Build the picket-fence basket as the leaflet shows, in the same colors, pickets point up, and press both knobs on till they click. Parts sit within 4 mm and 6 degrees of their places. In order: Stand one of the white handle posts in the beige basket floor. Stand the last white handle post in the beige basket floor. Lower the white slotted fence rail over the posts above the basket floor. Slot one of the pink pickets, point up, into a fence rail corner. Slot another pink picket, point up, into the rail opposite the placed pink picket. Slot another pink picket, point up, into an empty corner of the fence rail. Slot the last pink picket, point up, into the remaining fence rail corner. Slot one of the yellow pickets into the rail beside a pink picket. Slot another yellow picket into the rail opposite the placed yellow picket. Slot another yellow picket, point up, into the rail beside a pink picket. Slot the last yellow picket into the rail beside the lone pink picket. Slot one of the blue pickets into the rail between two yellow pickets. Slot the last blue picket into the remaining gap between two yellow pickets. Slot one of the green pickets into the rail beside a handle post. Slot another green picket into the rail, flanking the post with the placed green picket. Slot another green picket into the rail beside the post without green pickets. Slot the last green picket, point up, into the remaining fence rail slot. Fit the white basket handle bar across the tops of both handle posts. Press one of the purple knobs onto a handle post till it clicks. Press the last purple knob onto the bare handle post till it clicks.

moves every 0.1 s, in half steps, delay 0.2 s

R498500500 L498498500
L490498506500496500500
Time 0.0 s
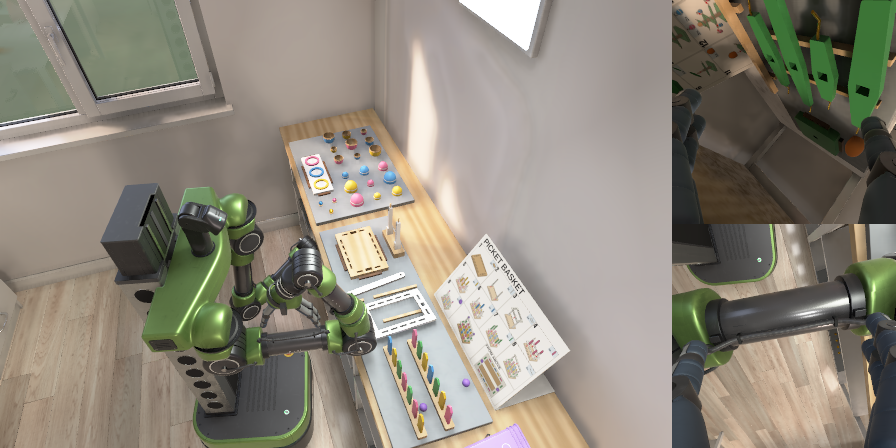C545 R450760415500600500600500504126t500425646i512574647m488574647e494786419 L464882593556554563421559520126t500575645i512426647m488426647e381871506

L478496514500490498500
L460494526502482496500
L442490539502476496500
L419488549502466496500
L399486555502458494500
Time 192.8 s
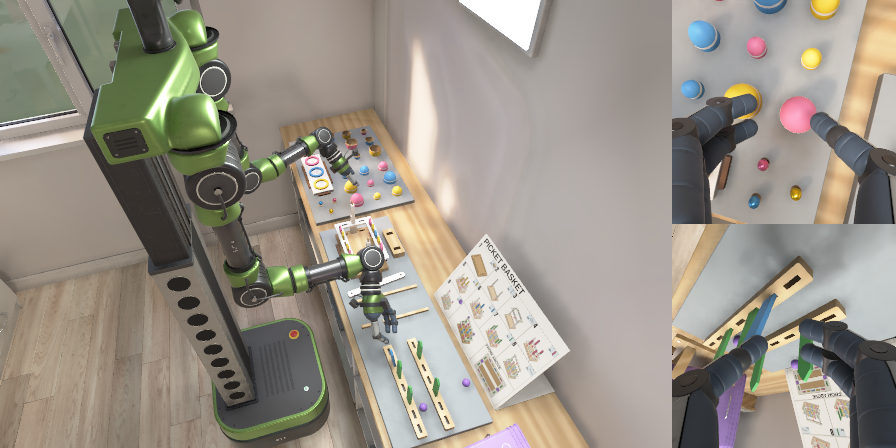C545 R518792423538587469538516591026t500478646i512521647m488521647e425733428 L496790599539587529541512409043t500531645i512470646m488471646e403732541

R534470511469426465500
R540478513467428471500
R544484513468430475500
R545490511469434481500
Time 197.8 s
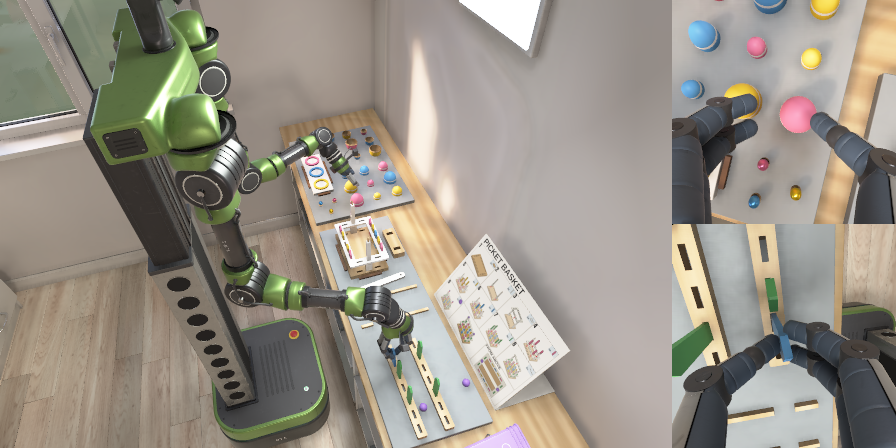C545 R521798411491599486404488475001t500490645i512508646m488508647e424733428 L496790599539587529541513409043t500531645i512470646m488471646e403732541

R501388504502498490500
R502376509506494473500
R504374519508490453500
R510374531509486437500
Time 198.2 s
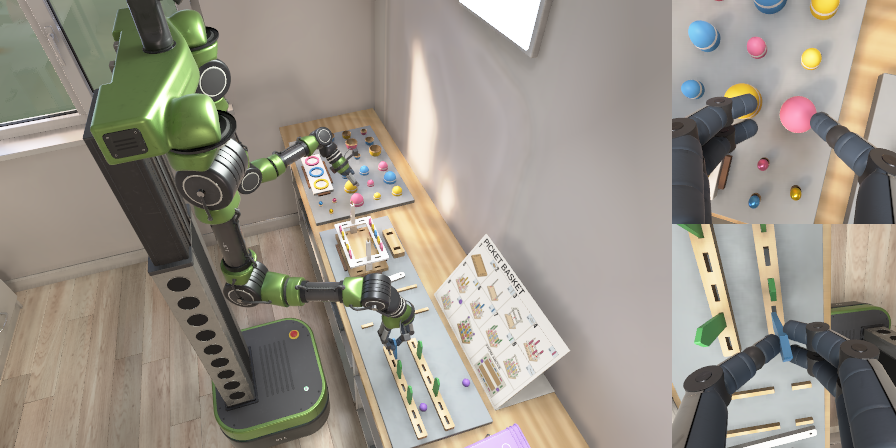C545 R521781412497599487404493474001t500490645i512508646m488508647e421733429 L496790599539587529541513409043t500531645i512470646m488471646e403732541

R522382550513482429500
R537392569516478424500
R553412589518478426500
R564438605521480431500
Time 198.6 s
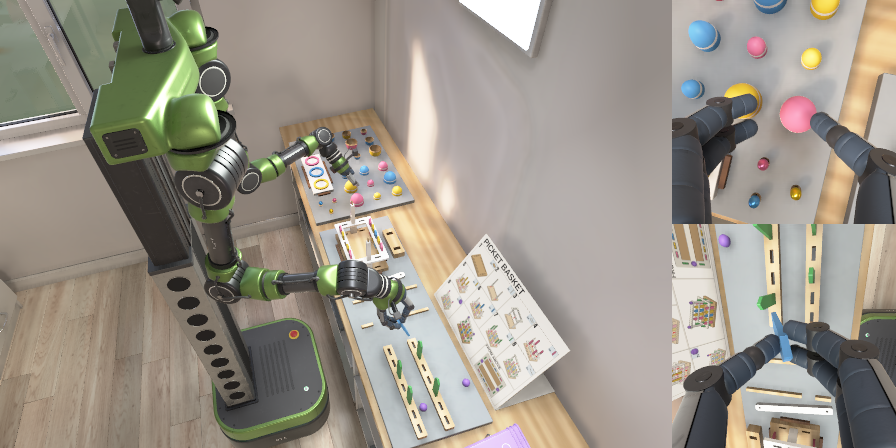C545 R525761420535594495411531466001t500490645i512508646m488508647e407731431 L496790599539587529541512409043t500531645i512470646m488471646e403732541

R565460618525486440500
R558474624528488447500
R538478629530494453500
R513478625529498461500
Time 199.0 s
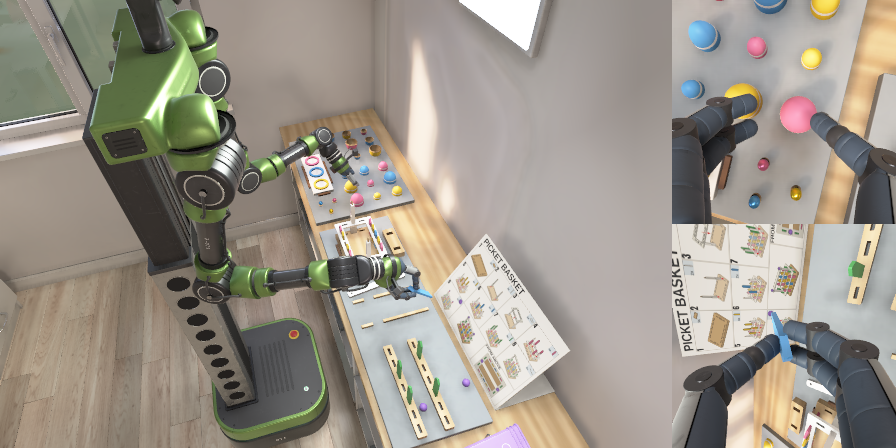C545 R536752436563577509430561463001t500490645i512508646m488508647e403730430 L496790599539587529541512409043t500531645i512470646m488471646e404732541

R483478621528502471500
R453478617528504481500
R430476610529506490500
R416476599525506499500
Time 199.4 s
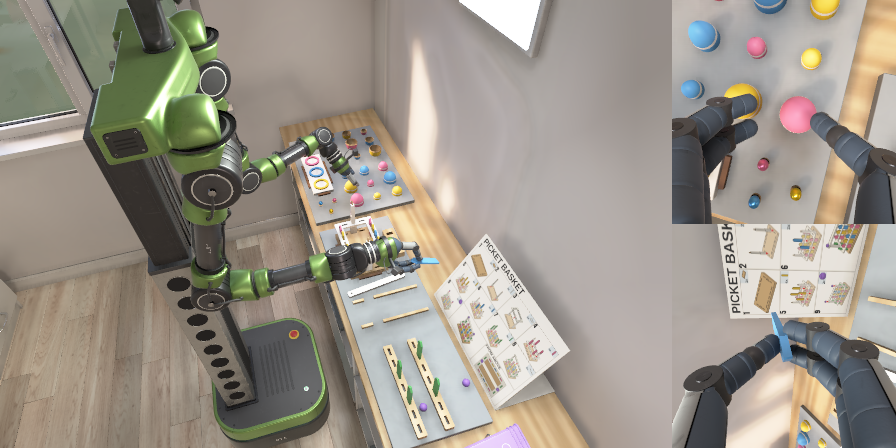C545 R537748459578558522446581476001t500490645i512508646m488508647e400729421 L496790599539587529541512409043t500531645i512470646m488471646e403732541

R408478589521506506500
R403486584519506518500
R398494587515504528500
R396506595510502539500
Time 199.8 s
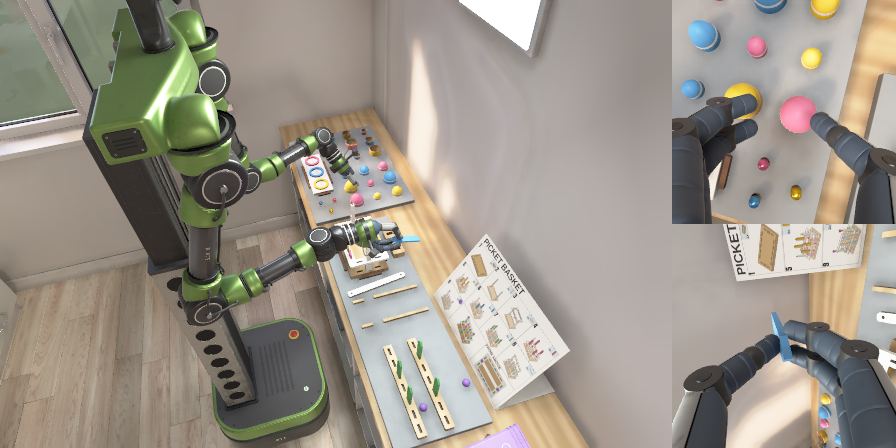C545 R525744474579556526446583488001t500490645i512508646m488508647e398727412 L496790599539587529541512409043t500531645i512470646m488471646e403732541

R399518603504500548500
R403534613496498556500
R410548618487498563500
R418564620477496571500
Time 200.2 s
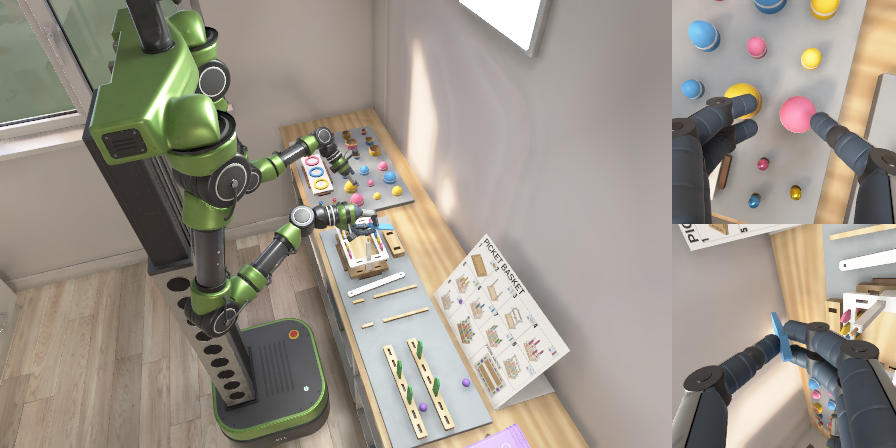C545 R506747492563573528426567493001t500490645i512508646m488508647e410729405 L496790599539587529541513409043t500531645i512470646m488471646e404732541

R428576618466494575500
R439584608457492577500
R450588594452490574500
R463590572451492567500
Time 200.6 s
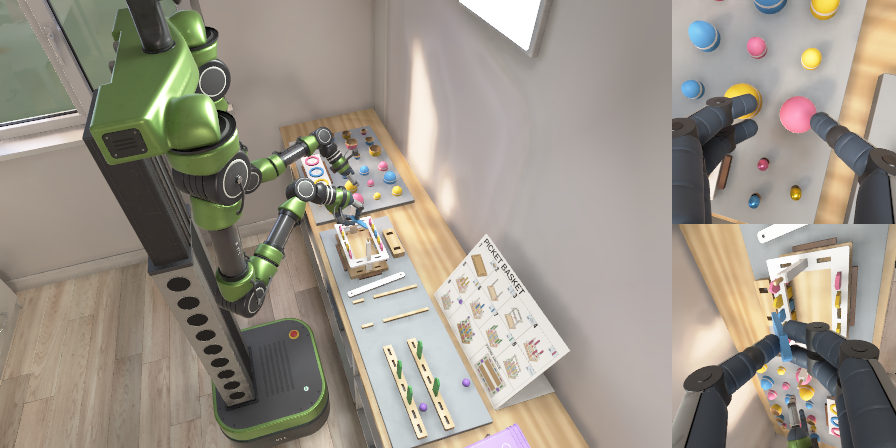C545 R493760512527595514406530483001t500490645i512508646m488508647e424733426 L496790599539587529541513409043t500531645i512470646m488471646e404732541

R475588550456494556500
R486576528470496537500
R494560511
R496538499
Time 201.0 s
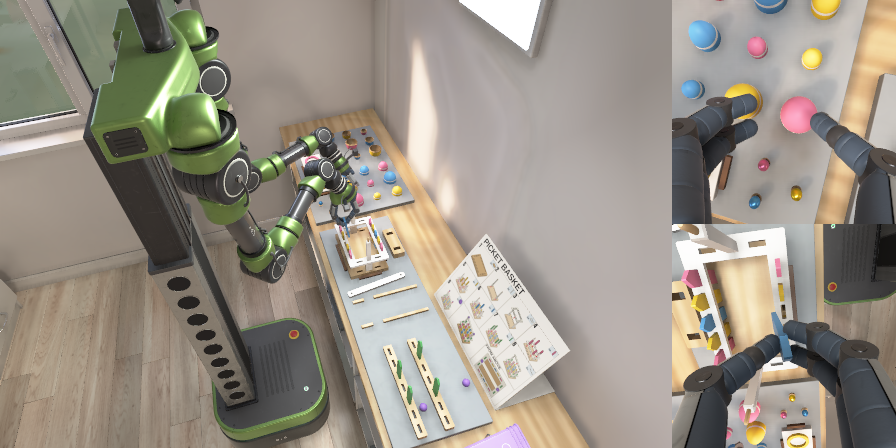C545 R487773522496599491403493476001t500490645i512508646m488508647e433731444 L496790599539588529541512409043t500531645i512470646m488471646e403732541

hold
R499504496500500500500
hold
hold
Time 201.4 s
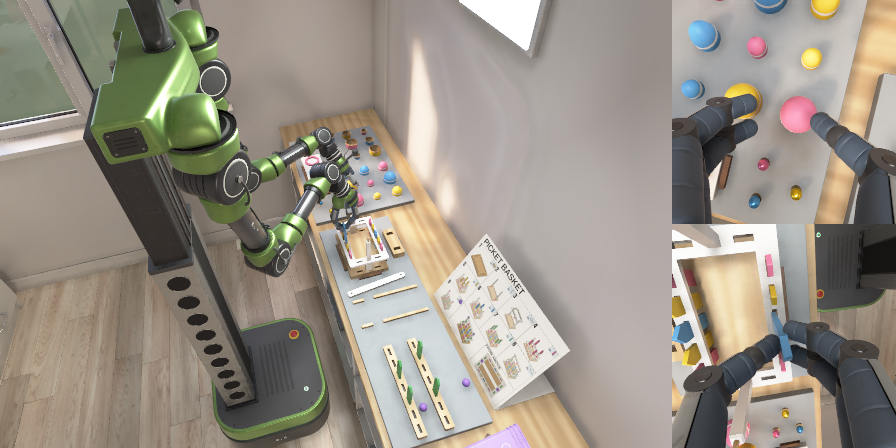C545 R486780522491599487404488476001t500490645i512508646m488508647e436730449 L496790599539587529541512409043t500531645i512470646m488471646e403732540

hold
R500500498501502504500
R501502496500502508500
R501504496
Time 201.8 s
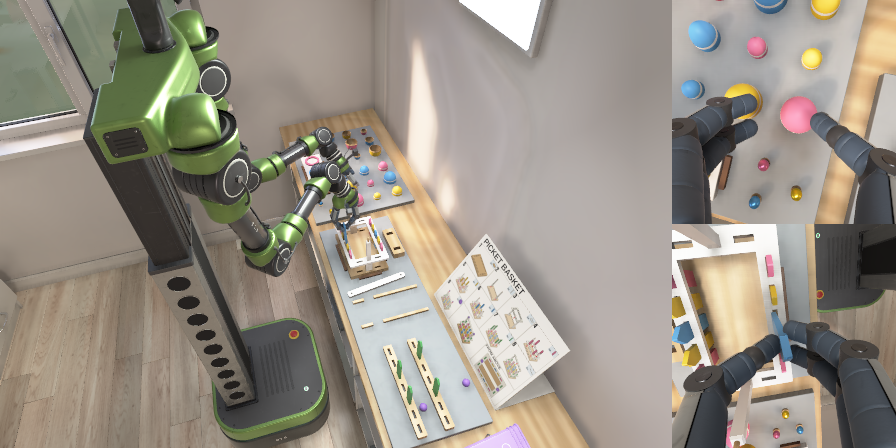C545 R487780523491599486404487476001t500490645i512508646m488508647e436730449 L496790599539587529541512409043t500531645i512470646m488471646e403732541

R501504496
Rt500509496i500491496m500491496
hold
hold
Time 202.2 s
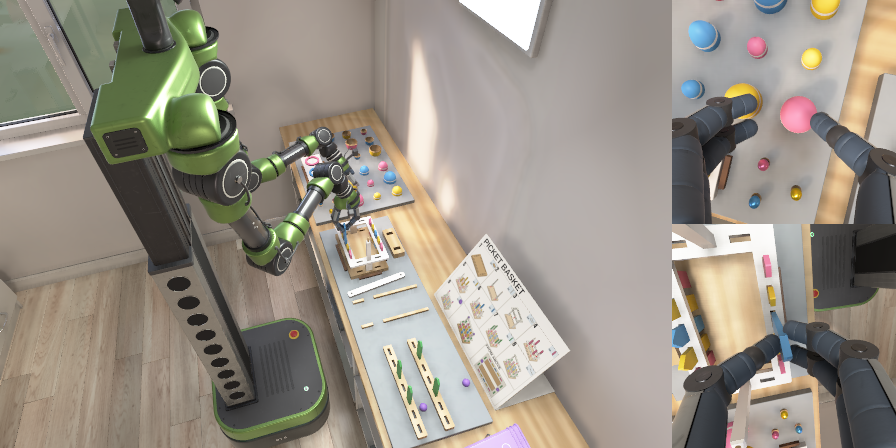C545 R487781522487598486404484477001t500490645i512508646m488508647e437729450 L496790599539587529541512409043t500531645i512470646m488471646e403732541

hold
hold
hold
R499500496
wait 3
R498500498500498500500
R496502497500496500500
R496506497
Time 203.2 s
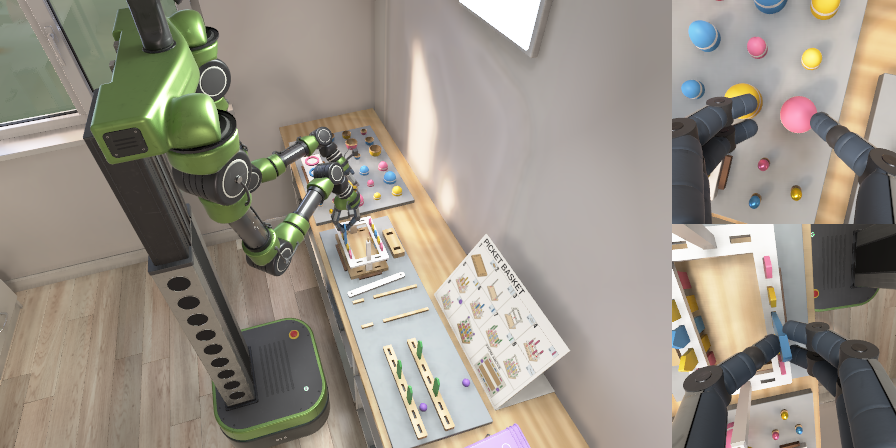C545 R487781522487598486404484477001t500490645i512508646m488508646e437730449 L496790599539587529541512409043t500531645i512470646m488471646e403732541

R496510497
R498516498
R498524498
R498538498
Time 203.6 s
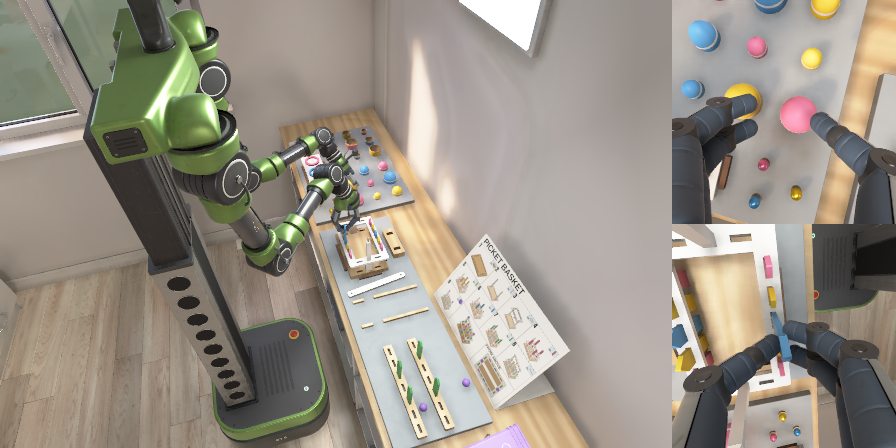C545 R487782522487598486404484475001t500490645i512508646m488508646e437730449 L496790599539587529541512409043t500531645i512470646m488471646e403732541

R498550498
R498556498
R498550498
R498540498
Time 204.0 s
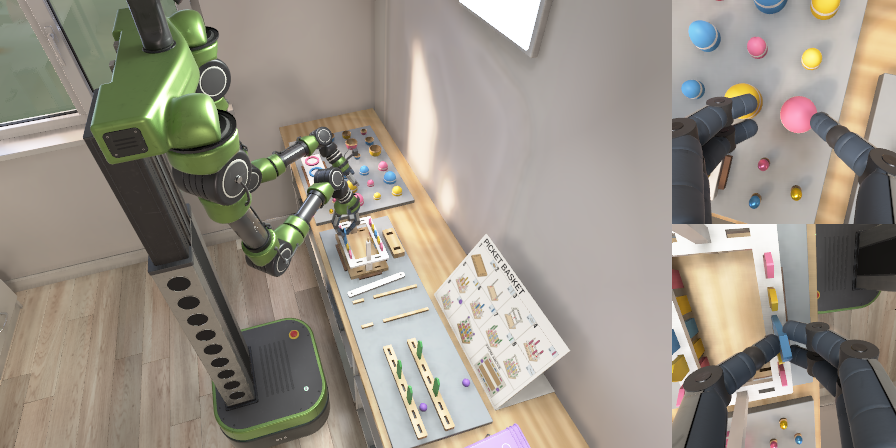C545 R487789522487598486404484475001t500490645i512508646m488508646e437730449 L496790599539587529541512409043t500531645i512470646m488471646e403732541

R498530498
R498526498
R498524498
R498516498
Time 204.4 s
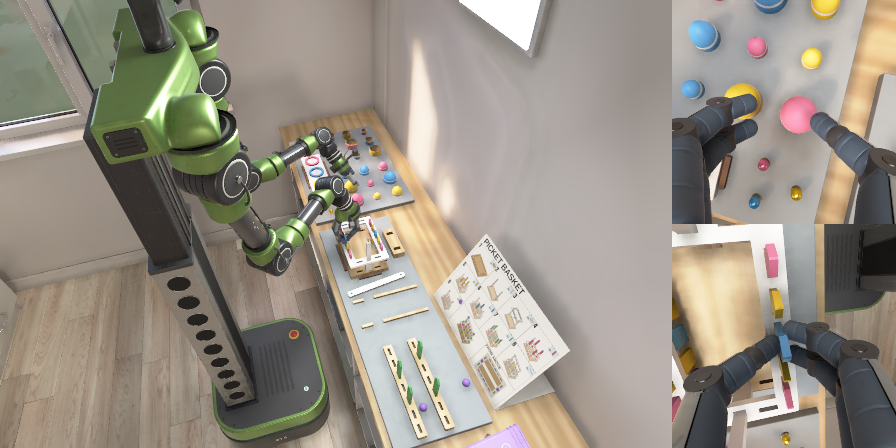C545 R487795522487598486404484475001t500490645i512508646m488508646e437730449 L496790599539587529541512409043t500531645i512470646m488471646e403732541

hold
hold
hold
R498500498t500507497i500494497m500494497
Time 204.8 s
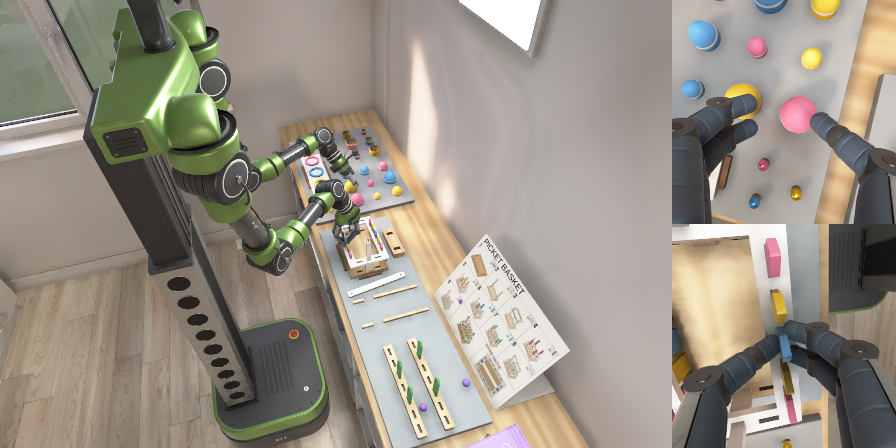C545 R487799522487598486404484475001t500490645i512508646m488508646e437729450 L496790599539587529541512409043t500531645i512470646m488471646e403732541

Rt500502499i500498499m500498499
R498502498t500499500i500501500m500501500
R500498498t500498500i500502500m500502500
R500476498t500497500i500503500m500503500
R501446496502500498500t500496500i500504500m500504500
R500420492508500491500t500492500i500509500m500509500
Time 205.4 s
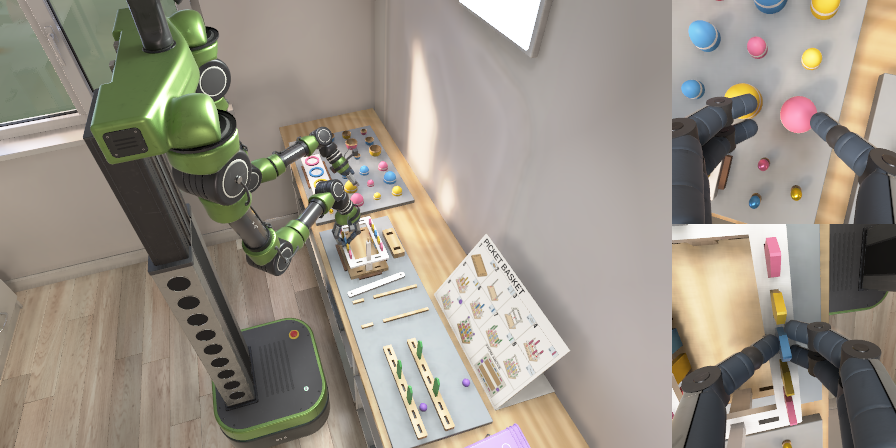C545 R487799522487598486404484475005t500487645i512510647m488510646e437729450 L496790599539587529541512409043t500531645i512470646m488471646e403732541

R501408484514500482500t500494500
R509406469528502465500
R518410451539504449500
R532422423546504436500
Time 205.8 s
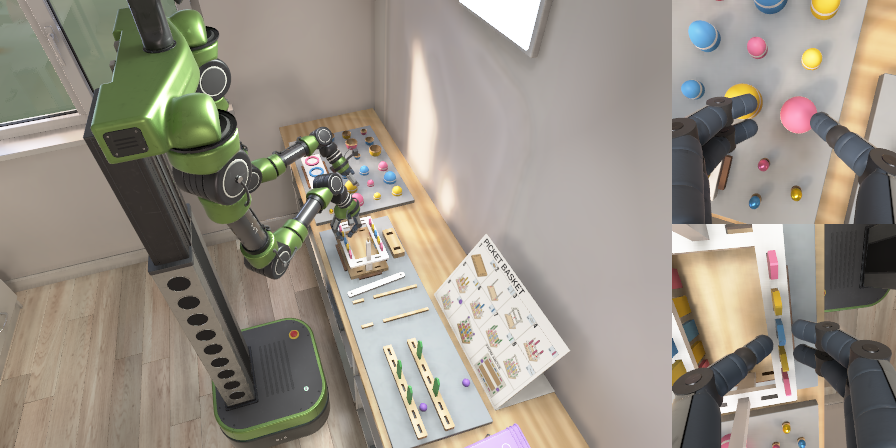C545 R487788521491599490404489475018t500481645i512516646m488516646e435730446 L496790599539587529541512409043t500531645i512470646m488471646e403732541

R545434401545504430500
R555452385537502430500
R562468378528500434500
R566482379519496441500
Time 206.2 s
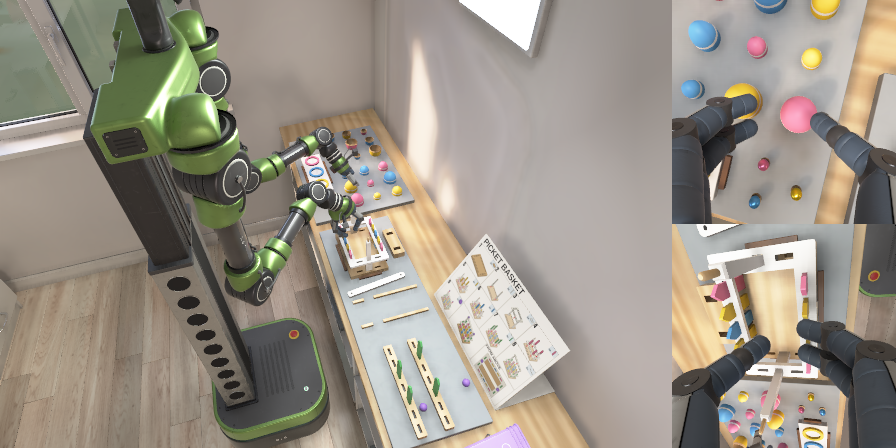C545 R493775512523596513406525479022t500480645i512519646m488519646e424733424 L496790599539587529541512409043t500531645i512470646m488471646e403732541

R567492383513494450500
R565498387507492458500
R564502391503492466500
R562506397499492475500
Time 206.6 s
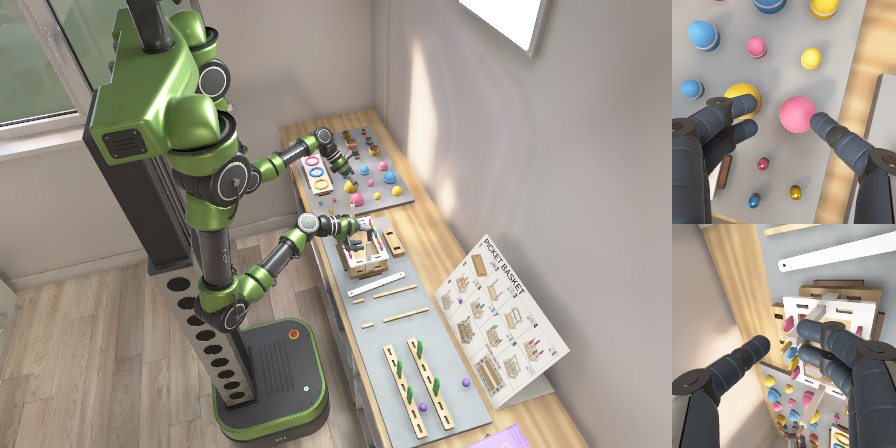C545 R506769490556578526423561484022t500480645i512519646m488519646e405728405 L496790599539587529541512409043t500531645i512470646m488471646e404732541

R561508402495494485500
R561512402491494494500
R566512401487494501500
R564514401486494509500
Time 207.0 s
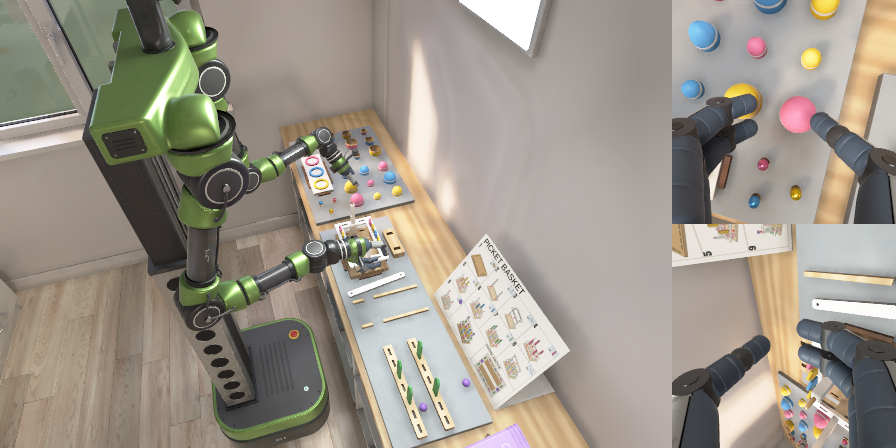C545 R516770475565570529432571481022t500480645i512519646m488519646e397726410 L496790599539587529541512409043t500531645i512470646m488471646e404732541

R562516401483494515500
R556520397481496525500
R554522387477498534500
R551524376475502544500
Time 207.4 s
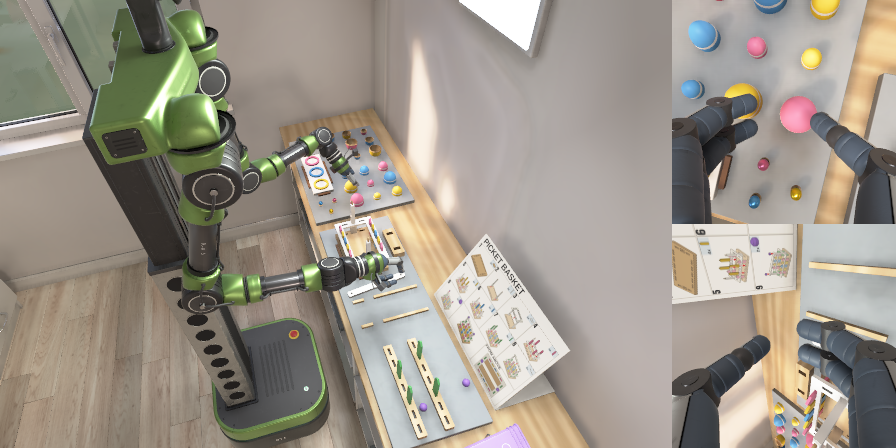C545 R527772459562574526431567473022t500480645i512519646m488519646e397728422 L496790599539587529541512409043t500531645i512470646m488471646e404732541

R547526365472508555500
R541534363472514564500
R538546367473520572500
R530562388476520575500
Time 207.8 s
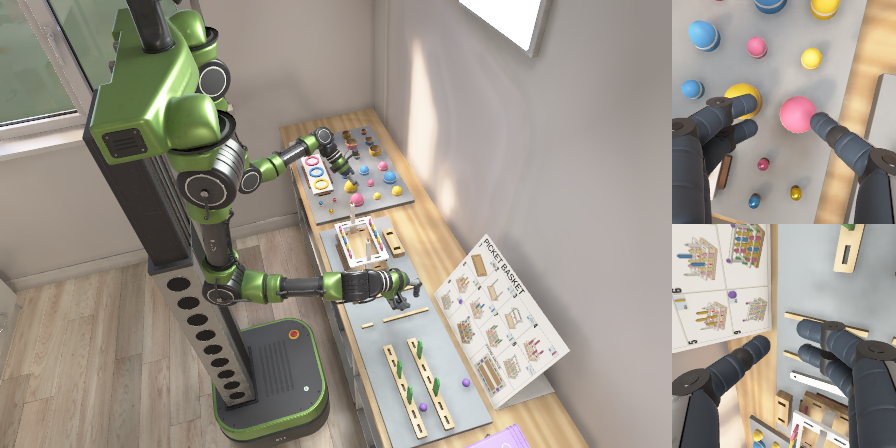C545 R536777439543589516418546465022t500480645i512519647m488519646e411732429 L496790599539587529541512409043t500531645i512470646m488471646e403732541

R523576421481518574500
R513576456486512558500
R506568481491506535500
R499548496
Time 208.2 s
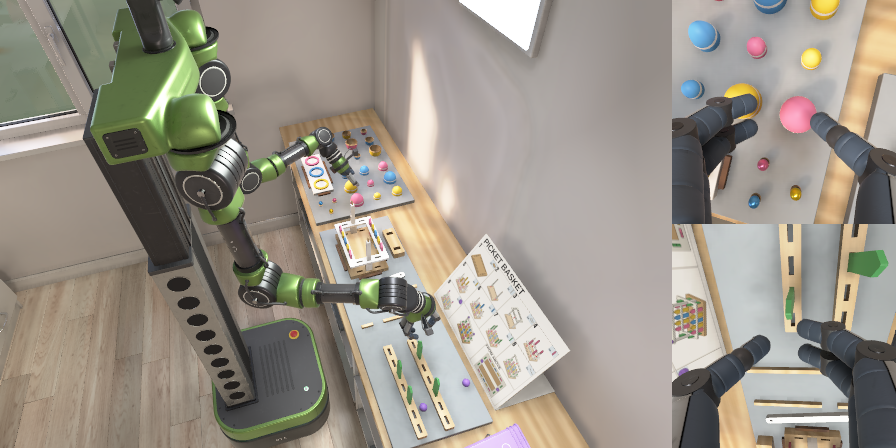C545 R541789418499600499404499472022t500480645i512519647m488519646e442731425 L496790599539587529541513409043t500531645i512470646m488471646e403732541

R496526499
hold
hold
hold
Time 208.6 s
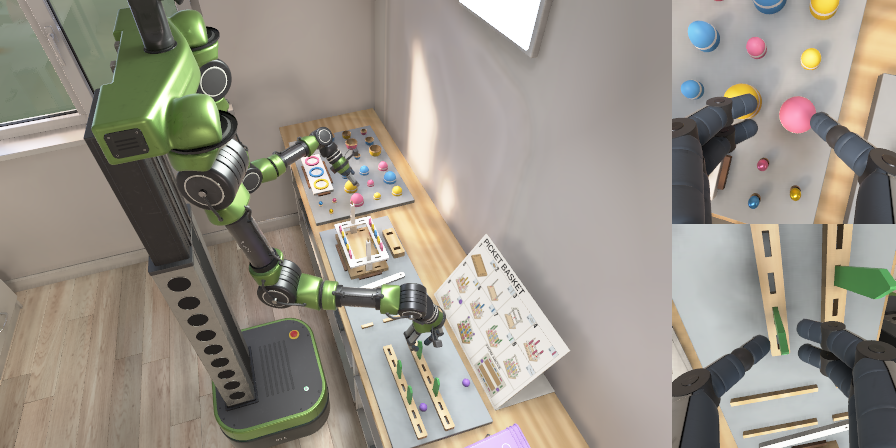C545 R541797416488599496404488474022t500480645i512519647m488519646e446730425 L496790599539587529541513409043t500531645i512470646m488471646e403732540

hold
hold
hold
R497498504
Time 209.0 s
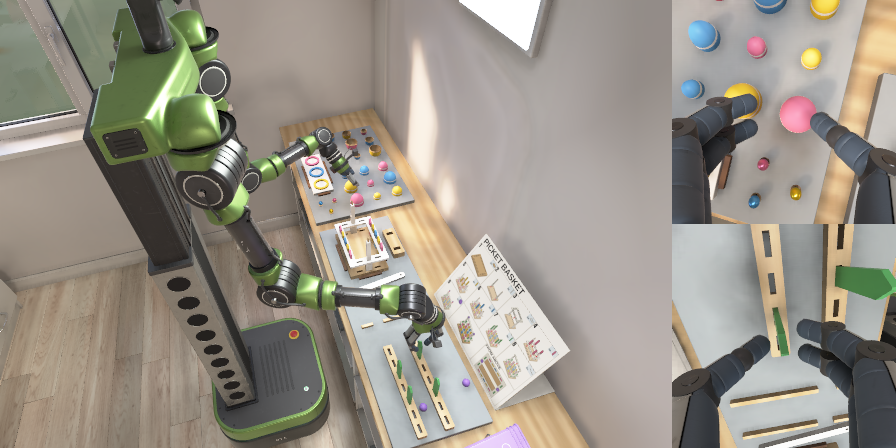C545 R541797416488599496404488474022t500480645i512519647m488519646e446730425 L496790599539587529541513409043t500531645i512470646m488471646e403732541

hold
hold
hold
hold
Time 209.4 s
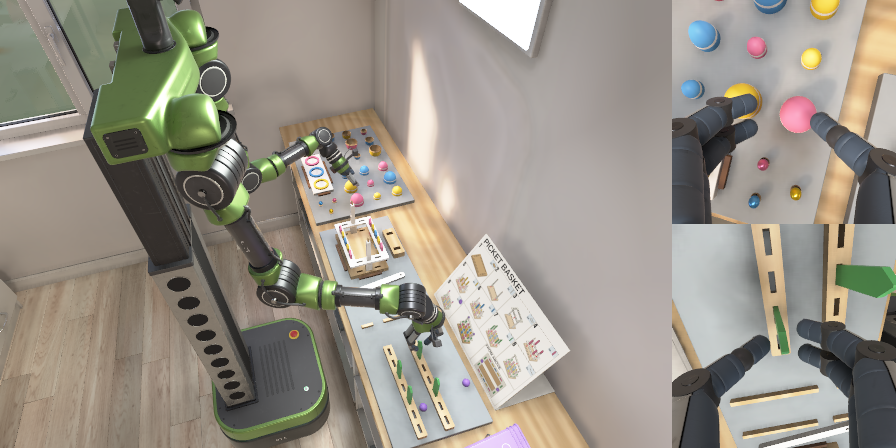C545 R541797417489599496404488474022t500480645i512519647m488519646e445731425 L496790599539587529541513409043t500531645i512470646m488471646e403732541

R498510500t500504500i500495500m500496500
R498520502
R496520501i500495500m500496500
R498510502t500504500i500495500m500495500
Rt500504500i500495500
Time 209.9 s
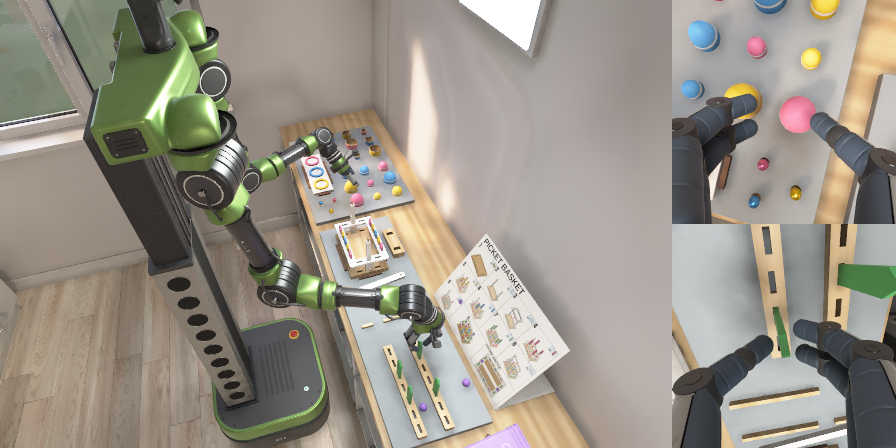C545 R541799417488599496404488474015t500483645i512515647m488516646e446730425 L496790599539587529541513409043t500531645i512470646m488471646e403732541

Rt500504500i500495500m500495500
Rt500504500i500495500m500495500
Rt500504500i500495500m500495500
Rt500504500i500495500m500495500
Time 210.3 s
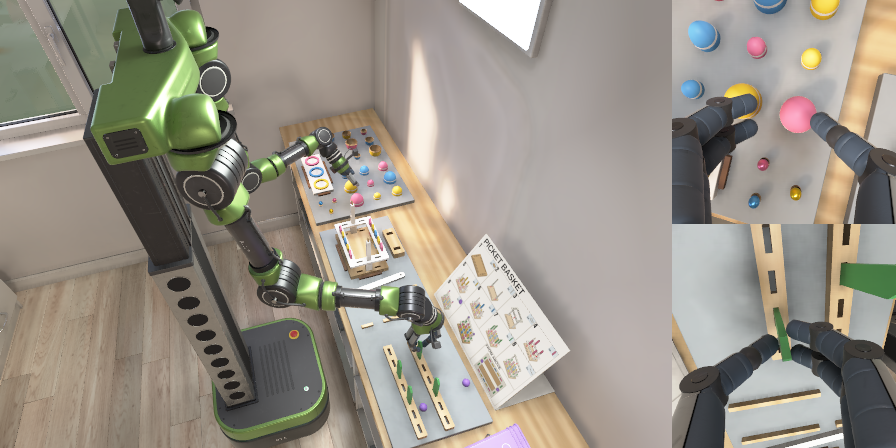C545 R541800417488599496404488474006t500487645i512510647m488511646e446730425 L496790599539587529541513409043t500531645i512470646m488471646e403732541

Rt500501499i500498499m500499499
Rt500505498i500496498m500496498
Rt500509495i500493496m500493496
R498486500t500510495
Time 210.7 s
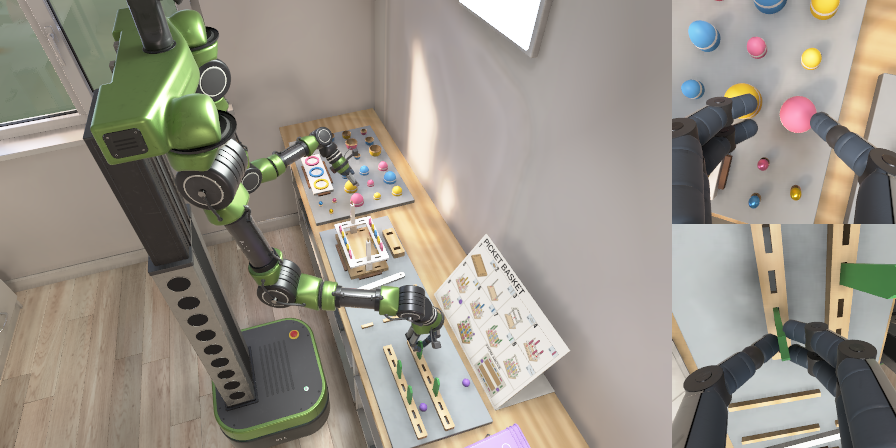C545 R541800417489599496404488474003t500488645i512508647m488509647e446730425 L496790599539587529541513409043t500531645i512470646m488471646e403732541

R498462500t500510496i500492497m500492497
R498430500
R500400500i500492497
R496376507502496500500
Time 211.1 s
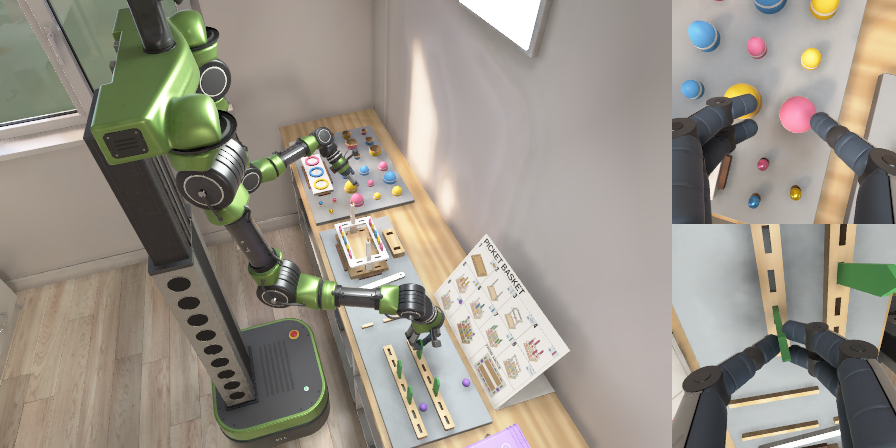C545 R541795417489599496404488474001t500490645i512507647m488508646e445731425 L496790599539587529541513409043t500531645i512470646m488471646e403732541

R494356517502486500500
R489354541500474500500
R483364570500464500500
R476398605500458502500
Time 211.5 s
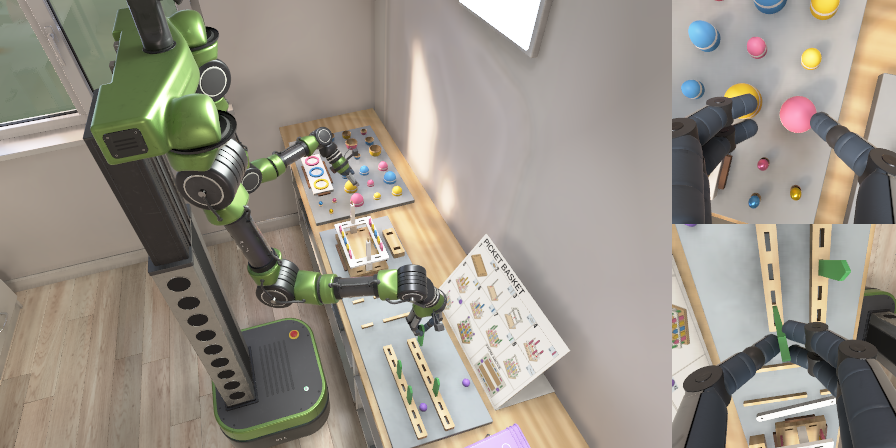C545 R541776419489599497405489470001t500490645i512507647m488508646e445731425 L496790599539587529541513409043t500531645i512470646m488471646e403732541

R468442634500456502500
R464480652500454502500
R464502660502452500500
R468506663502450500500
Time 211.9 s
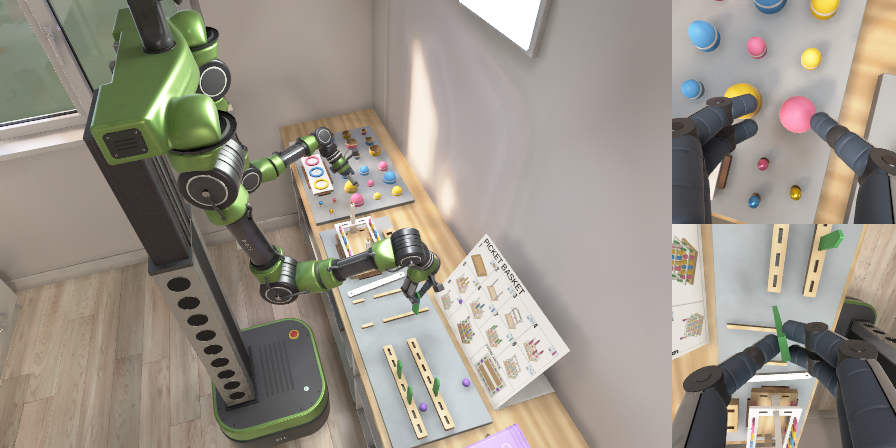C545 R537760436490599493415488449001t500490645i512507647m488508646e446730428 L496790599539587529541513409043t500531645i512470646m488471646e403732541

R472506666502448500500
R473504666502448500500
R473502666502446500500
R468500663502446500500
